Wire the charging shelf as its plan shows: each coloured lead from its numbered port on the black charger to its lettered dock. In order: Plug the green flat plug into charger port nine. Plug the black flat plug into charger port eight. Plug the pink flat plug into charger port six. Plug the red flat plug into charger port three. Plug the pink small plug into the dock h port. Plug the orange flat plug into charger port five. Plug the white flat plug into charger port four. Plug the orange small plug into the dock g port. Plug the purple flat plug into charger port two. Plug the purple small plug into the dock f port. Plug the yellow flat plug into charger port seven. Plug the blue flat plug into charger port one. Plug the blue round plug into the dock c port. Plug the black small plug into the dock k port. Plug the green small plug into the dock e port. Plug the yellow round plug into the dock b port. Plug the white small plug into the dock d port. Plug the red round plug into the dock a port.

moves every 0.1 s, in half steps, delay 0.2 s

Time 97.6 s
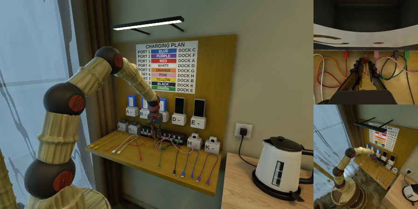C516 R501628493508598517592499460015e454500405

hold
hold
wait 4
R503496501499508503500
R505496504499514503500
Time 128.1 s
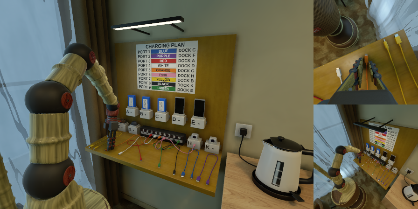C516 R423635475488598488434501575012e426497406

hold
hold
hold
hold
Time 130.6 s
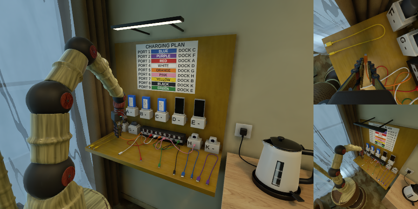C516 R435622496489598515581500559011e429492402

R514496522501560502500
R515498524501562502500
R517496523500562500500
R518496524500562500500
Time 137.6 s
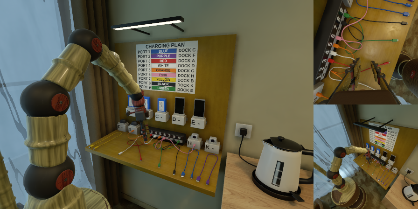C516 R486615468517598497486500401034e439488390

R575502431499562498504
R576504433499562498500
R576504433499562498503
R576502433499560498500
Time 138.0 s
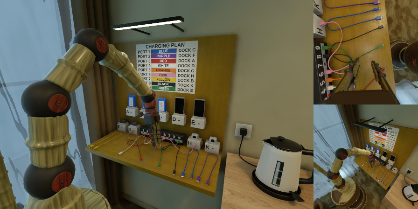C516 R504616452514598489438500421038e447488387

R573502432499560498500
R573502432500562500500
R574502434500562500504
R574504434497560499500
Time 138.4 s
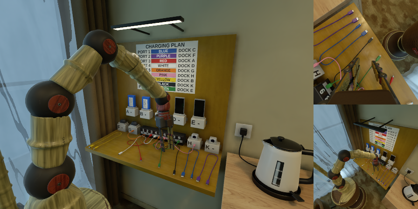C516 R517617440509598484413500452040e453490385

R571504433497560499503
R571502433499560498500
R571500433499560498500
R571502436499560498500
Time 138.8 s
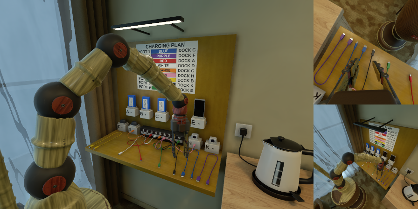C516 R533618426500598482400499496046e464493383

R569506440499556498504
R557516452499548498500
R544528465499538498500
R525532484499522498500
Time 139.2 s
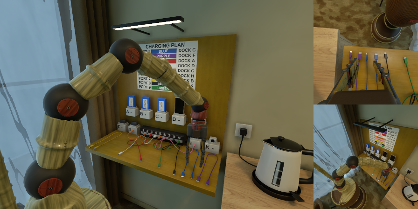C516 R549620413492598483408499538050e475497379

R511530498499508498500
R502516503
R498506501
hold
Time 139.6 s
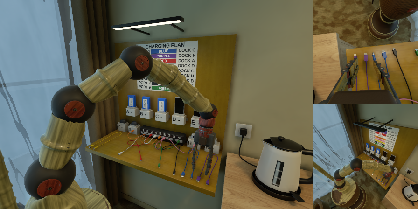C516 R554627410489598484414499551050e483503380

hold
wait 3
R496496500
R494496502
hold
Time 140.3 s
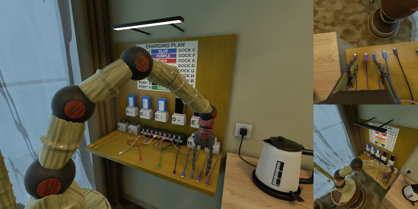C516 R554627410490598484414500551050e483503380

hold
hold
R495514496502500499479
R491526494501500497476
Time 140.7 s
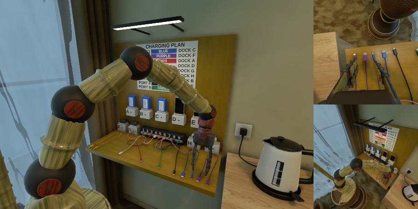C516 R554627411490598484414500551050e483503380

R492520495501500497500
hold
hold
hold
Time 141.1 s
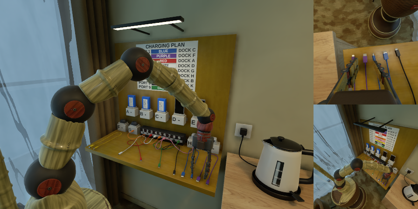C516 R553632410491598484414501551046e483503380

hold
hold
hold
R497498499
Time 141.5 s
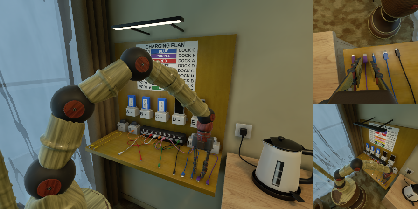C516 R553632410491598484414501551026e483503380

R497508499
R497516499
R499520498
R499516498
R497508499
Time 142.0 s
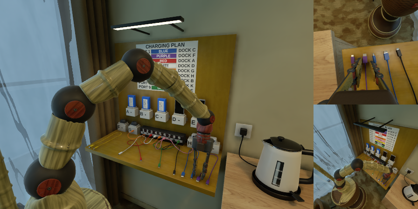C516 R553634410491598484414500551026e484504380

R496508500500500500474
hold
hold
hold
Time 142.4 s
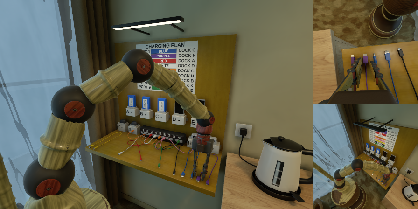C516 R553635410492598484414502551026e484505381

hold
Re516504506
hold
hold
hold
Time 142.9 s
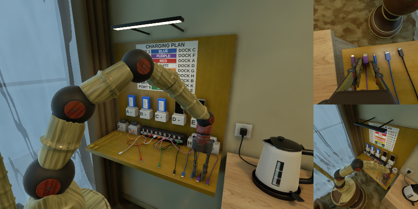C516 R553635410493598484414502551026e485505381

hold
R491506501
hold
hold
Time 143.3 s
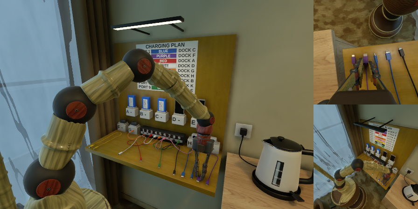C516 R554635410493598484414502551016e485505381

hold
hold
hold
R493476500
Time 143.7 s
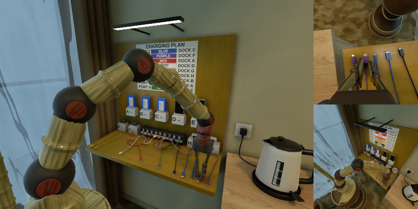C516 R554635410493598484414502551015e485504381

R489448502502498503500
R481428515501484502500
R465434527500466500500
R453456542499450498500
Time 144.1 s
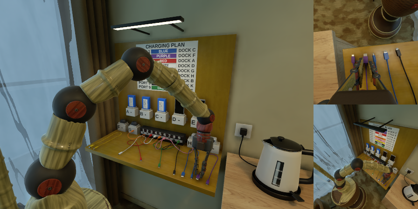C516 R553629411492598485413500549015e480500379

R444480550498442501500
R442490554498440501500
R442490554500438500500
R441490552500438500500
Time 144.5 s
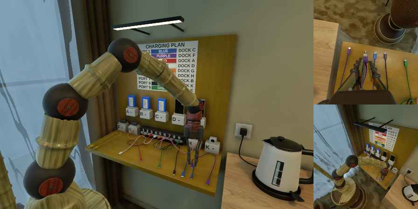C516 R544622418498598482402501519015e473496381

R441490552501438502500
R442490554501438502500
R442490554500440500500
R442490554500440500500
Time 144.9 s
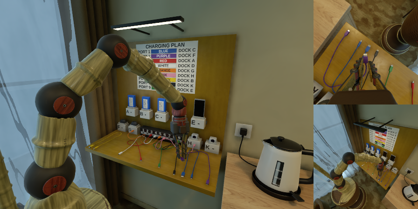C516 R532620430506598482404501472015e463493384

R442490554501438502500
R442490554501438502500
R441490552500438500500
R441492552500438500500
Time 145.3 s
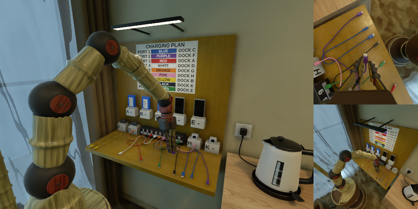C516 R519619442513598487427501432015e455490386

R442490554501438502500
R442490554501440502500
R443490552501440502500
R443490552500438500500
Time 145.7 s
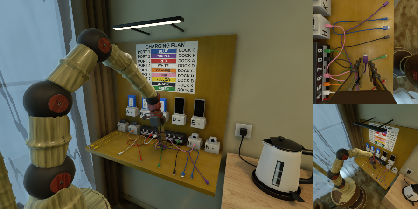C516 R507617454518598494466500406015e447488387

R443490552500438500500
R442490554501438502500
R443490552501438502500
R443490552501438502500
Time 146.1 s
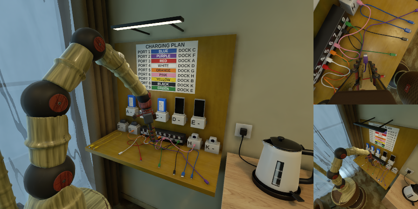C516 R493616468519598503517499402015e441487389

R443490552501438502500
R443490552500438500500
R446492553500440500500
R454496562501444502500
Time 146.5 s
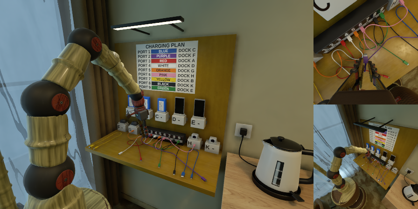C516 R480614479515598511560499420015e438487391

R471500573501450502500
R499510577501468502500
R524524572501488502500
R529542553
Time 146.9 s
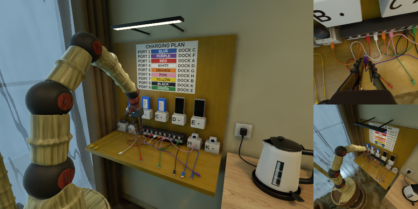C516 R471614494510598515586499450015e438492401

R520554532
R511548514
R508534505502500499500
R506518498
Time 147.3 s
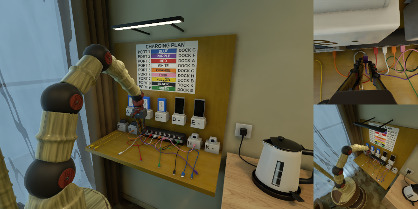C516 R476625505509598515588500452015e442500411

R503508498
hold
hold
hold
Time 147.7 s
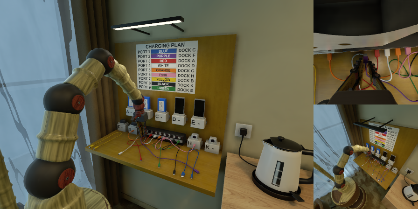C516 R477628506509598516588499452015e443501412

hold
hold
R504496495
hold
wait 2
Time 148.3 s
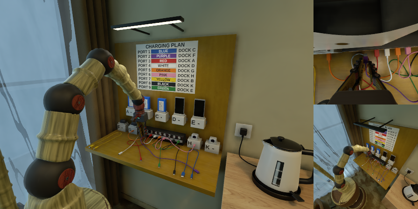C516 R477629506509598515588499452015e443501412

R501498497
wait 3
R508494502500494500500
R513494506500488500500
R511494507
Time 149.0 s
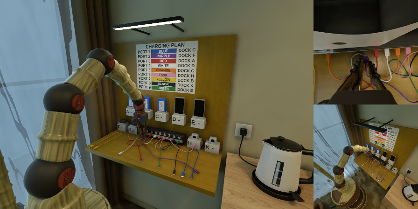C516 R478629506509598515589499454015e443501412

R506496506
R503494505500500500500
R502496503
R505496504500502500500
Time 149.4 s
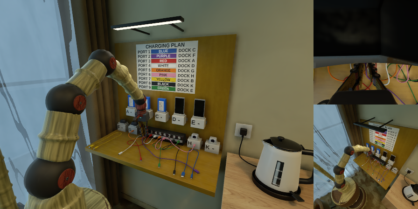C516 R479628507508598515590499457015e444502413

R506496506
R507494507500502500500
R507494512
R509494514503502501500
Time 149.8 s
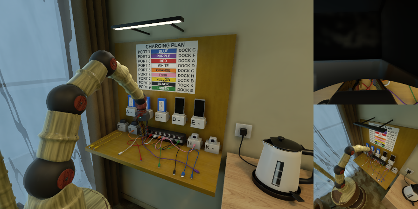C516 R479628508508599514590499456015e445503415

R509494514
R510492512
hold
R507494507
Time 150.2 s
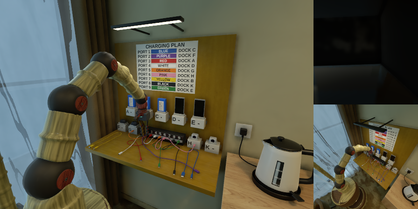C516 R480628509507599513590500455015e446504416

R506496506
R503496501
R500496493
R499496491
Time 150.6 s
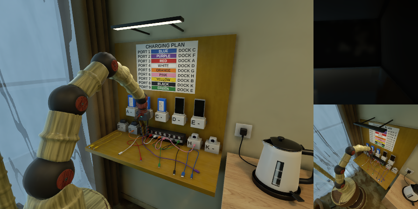C516 R480628510507599514590500456015e446504416

hold
hold
R501496497
R503496501499500498510
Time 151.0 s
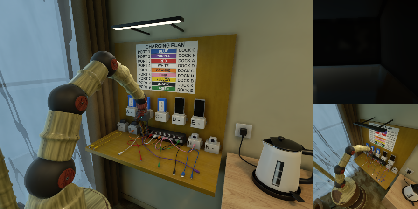C516 R480628510507599515590500456015e445503415

R504496502500500500509
hold
hold
hold
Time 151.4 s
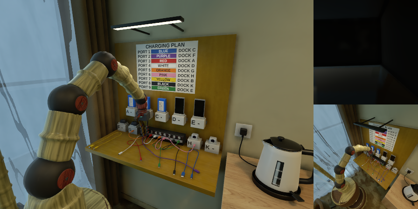C516 R480628510507599515590500456017e445504416

hold
hold
R500496496
R498492494
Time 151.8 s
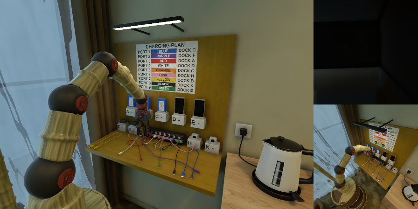C516 R480628510507599515590500456024e445504416

R498466489
R494440483
R483434461
R473446439500502500500
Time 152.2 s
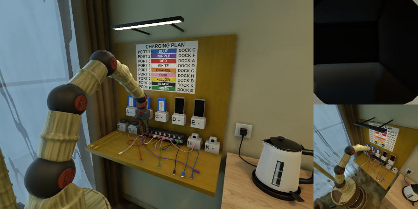C516 R480622509508599515590500456024e444500412

R478460417500510500500
R494474404498520501504
R528490406498534501500
R562500415498546501507
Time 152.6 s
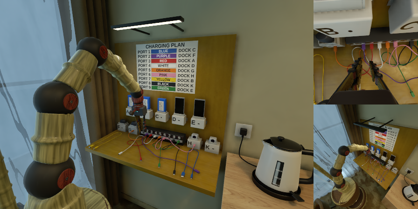C516 R475614495509598515587500451024e440492401

R578504422498554501500
R582504424498556501504
R581504423500556500500
R583504421499558498503
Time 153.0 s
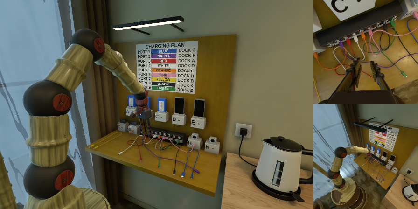C516 R490614475513599511561501421034e442487389

R583504421499558498500
R582504424499556498503
R584504423499556498500
R584504423499558498503
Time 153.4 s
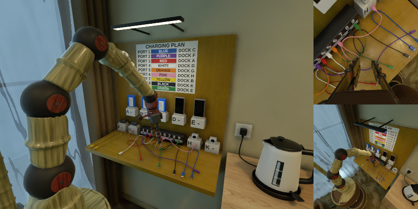C516 R505615461516599506529501404038e446487386

R582504424499556498500
R582506424499556498503
R582506424499556498500
R581506423497556499500
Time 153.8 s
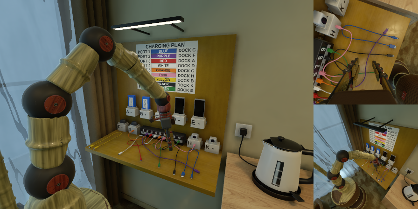C516 R525617443517599498482501402046e454488382

R581504425499556498503
R577508430499554498504
R565520442499546498500
R553530460499534498500
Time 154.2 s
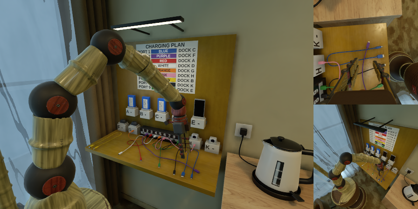C516 R540618429515599492448501414050e461490380

R530534481499520498500
R512532497
R502518503
R500504500499500498500
